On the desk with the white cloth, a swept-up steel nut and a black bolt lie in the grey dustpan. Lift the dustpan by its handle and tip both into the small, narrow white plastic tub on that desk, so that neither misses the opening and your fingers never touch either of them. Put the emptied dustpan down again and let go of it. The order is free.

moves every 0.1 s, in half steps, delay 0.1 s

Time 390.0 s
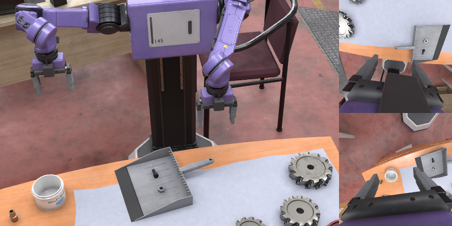C541 R400741560500600500599500511094e368713633 L530762538500600500401500489094e554683615

hold
R500504500 L500504500
R500516500e500516500 L500516500e500516500
R500534500e500534500 L500534500e500534500
R500552500e500550500 L500552500e500550500
R500564500e498558502 L500564500e500556498
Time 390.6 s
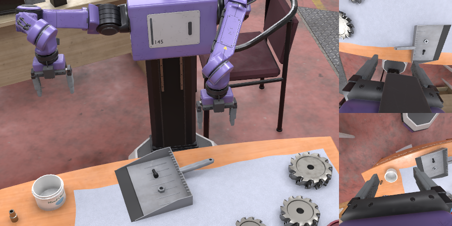C541 R400744560500600500599500511094e368715633 L530764538500600500401500489094e554685615

R500560500e498556502 L500560500e500554498
R500552500e500552500 L502554500e500550500
R500548500e500550500 L500548500e500548500
R502548500e500548500 L500548500e500548500
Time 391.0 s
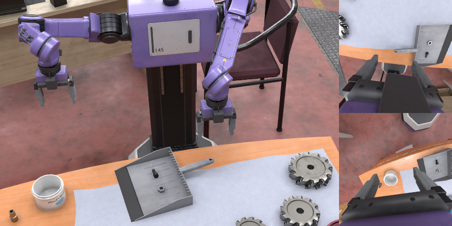C541 R400755560500600500599500511094e367725633 L530775538500600500401500489094e554695614

R502546500e500548500 L500546500e500548500
R500546500e500548500 L500546500e500548502
R500540500e502546500 L500540502e499546504
R500526500e502534498 L500526502e501536504
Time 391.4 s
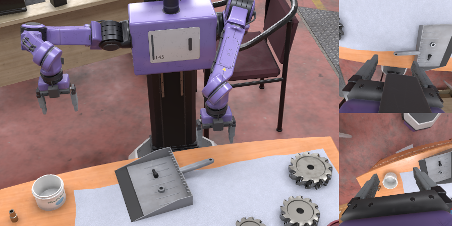C541 R400763560500600500599500511094e367734633 L530784538500600500401500489094e554703614

hold
hold
hold
R500502502
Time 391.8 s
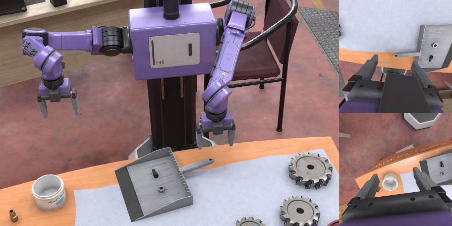C541 R400766560500600500599500511094e368738633 L530787538500600500401500489094e554708615

hold
hold
hold
Re499510496
Re499518492
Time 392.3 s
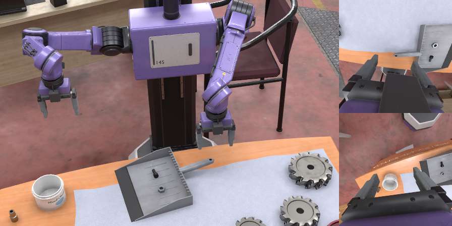C541 R400766560500600500599500511094e368738633 L530787538500600500401500489094e554708615

hold
Re499520490
R502500500500500500460 L502500500
R512504500502496500460e502514486 L512498504
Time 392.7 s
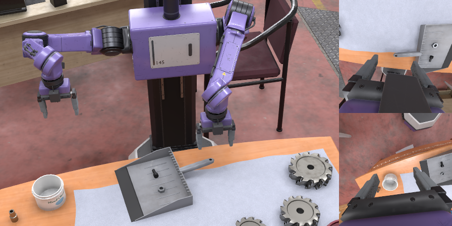C541 R400766560500600500599500511094e368741632 L530787538500600500401500489094e554708615

R525508497504490501460 L527498508
R549516494508478501484 L553494513
R572524491512468504500 L578492520
R594532490516458504500 L604488526
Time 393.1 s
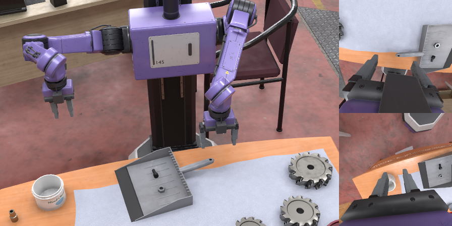C541 R403768559500600502599500516040e368742629 L534786539500600500401500489094e556706616

R608538488517452506500 L621488530
R615540487517448506500 L627486533
R615542485517448508500 L629486533
R615542485517448508500 L629486533
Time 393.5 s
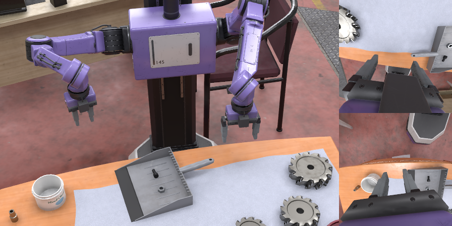C541 R421774557494599512590501543040e376737617 L553784544500600500401500489094e567701622

R615542485515448510500 L631486533
R615542483515446512500 L630486535
R613540483512446514500 L629486535e567502539
R614540481512446514500 L617488532
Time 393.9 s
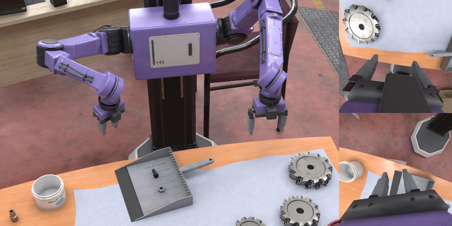C541 R441781555483597518572500569040e390734603 L576782550500600500401500489094e579699629

R614540481510448515500 L603490528
R614540479508448515500 L578492520
R612542478508448517500 L553494513
R612540476506446517500 L527496508
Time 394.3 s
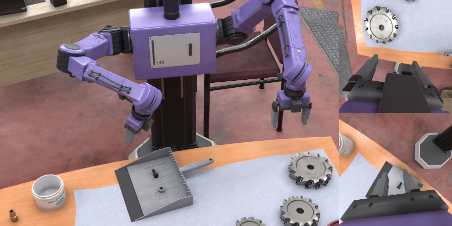C541 R461789551468593517547500589040e411732591 L595780555500600500401499489094e589700635

R612540474504446519500
R612540474502446518500
R614538475500448518500
R615538473500448518500
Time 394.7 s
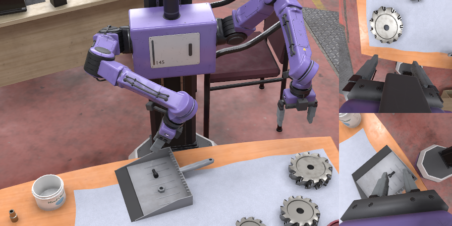C541 R481796547453588508516499599040e437733587 L598779556500600500401500489094e590700636

R615538473498448518500
R604536473496450518500
R592530476494456515500
R569520481494466511500
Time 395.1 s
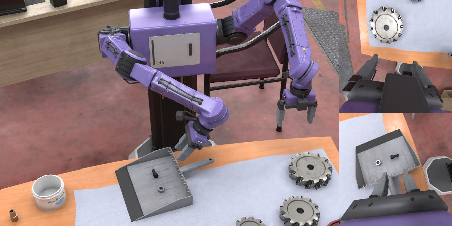C541 R501803543443582493485499599040e463740591 L598779556500600500401500489094e590700636

R548512486495476507500
R525506491
hold
hold
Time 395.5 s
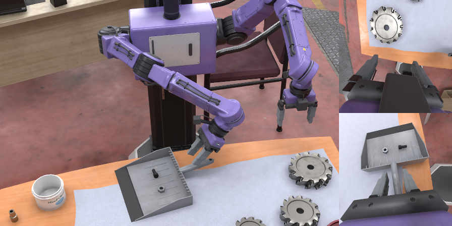C541 R511806541441578481469499595040e475747596 L598779556500600500401500489094e590700636

hold
hold
R496506497
R492518497
R484536496500500498500
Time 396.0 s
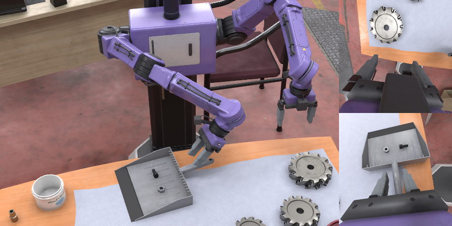C541 R511806540441578481469500595040e475747596 L598779556500600500401500489094e590700636

R479552493
R477556491
R477556493
R481546493
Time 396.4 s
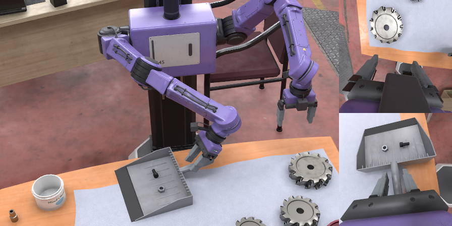C541 R508814539442579481469500595040e472750594 L598779556500600500401500489094e590700636

R484536496
R488524496500500502500
R492516499
hold
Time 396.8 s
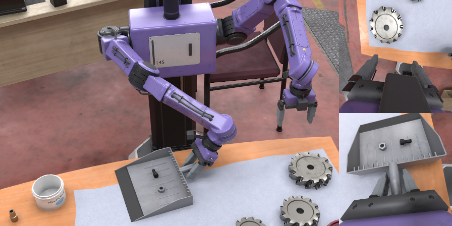C541 R505821538441579481469500595040e470754593 L598779556500600500401500489094e590700636

hold
R500500500
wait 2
R500500500500500500496
hold
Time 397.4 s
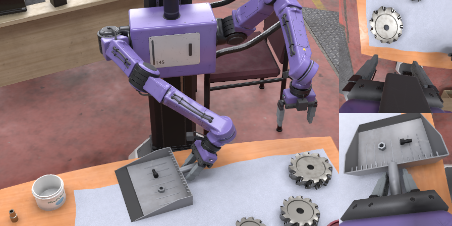C541 R505822538441578481469500595039e470754593 L598779556500600500401500489094e590700636

R500500500500500500496
hold
R500500500500500500496
hold
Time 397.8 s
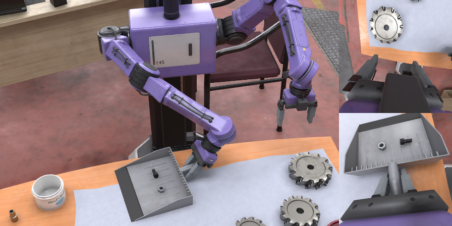C541 R505822538441578481469500595028e470754593 L598779556500600500401500489094e590700636

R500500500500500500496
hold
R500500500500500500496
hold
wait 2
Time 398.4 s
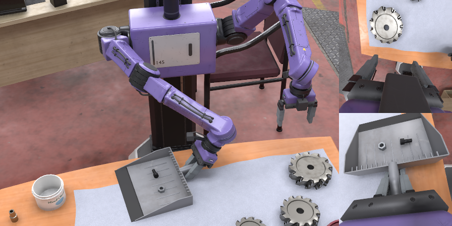C541 R505822538441578481469500595026e470755593 L598779556500600500401500489094e590700636

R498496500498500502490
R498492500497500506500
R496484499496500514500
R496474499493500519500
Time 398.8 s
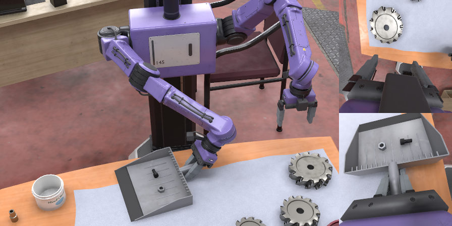C541 R505822538440578480469500595026e470754593 L598780556500600500401500489094e590700636

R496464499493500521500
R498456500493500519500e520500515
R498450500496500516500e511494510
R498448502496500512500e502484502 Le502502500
